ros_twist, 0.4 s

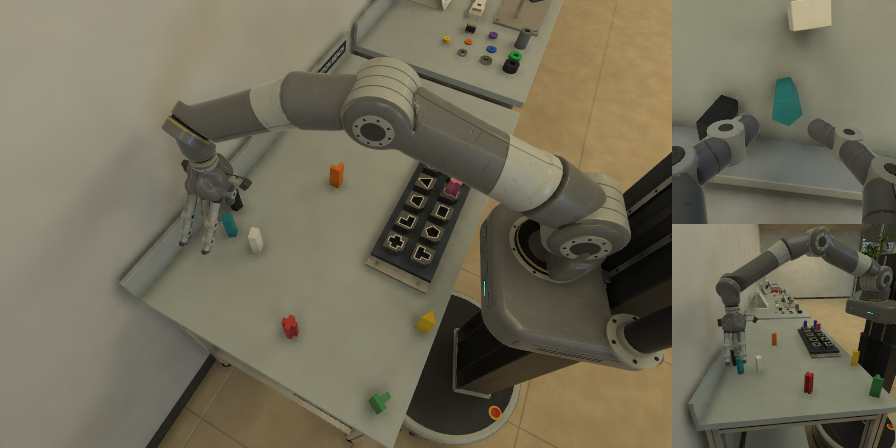R 777 -69 124, 0 1 -100, 18 98 1, 41, tips 0 -33 176, 30 125 157, 0 31 178, -30 125 157. Base. Camera 417 410 927, 7 -52 -85, -98 -19 3

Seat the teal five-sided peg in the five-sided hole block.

twist: {linear: {x: -0.002, y: 0.008, z: -0.060}, angular: {x: -0.02, y: 0.00, z: -0.18}}
gripper: {position: 0.042}
thumb: {thumb_x: 0.000, thumb_y: 0.000, thumb_z: 0.000}
index: {index_x: 0.000, index_y: 0.000, index_z: 0.000}
middle: {middle_x: 0.000, middle_y: 0.000, middle_z: 0.000}
ring: {ring_x: 0.000, ring_y: 0.000, ring_z: 0.000}
cmd_vel: {linear: {x: 0.000, y: 0.000}, angular: {z: 0.000}}
